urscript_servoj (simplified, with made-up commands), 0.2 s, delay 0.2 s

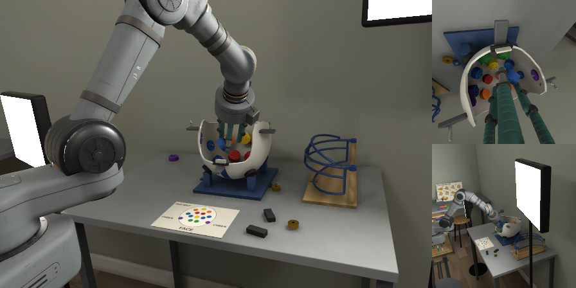R joints 30 -3 29 103 43 46 59, 679 -152 163, 53 31 -79, -62 78 -11, 47. Torso joints 671. Base. Camera -196 -488 437, 88 38 -29, 38 -92 -7
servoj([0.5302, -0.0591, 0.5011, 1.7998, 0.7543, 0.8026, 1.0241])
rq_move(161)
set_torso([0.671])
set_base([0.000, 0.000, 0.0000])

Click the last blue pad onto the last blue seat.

servoj([0.3992, 0.0035, 0.6152, 1.6055, 0.5871, 0.8119, 1.5419])
rq_move(170)
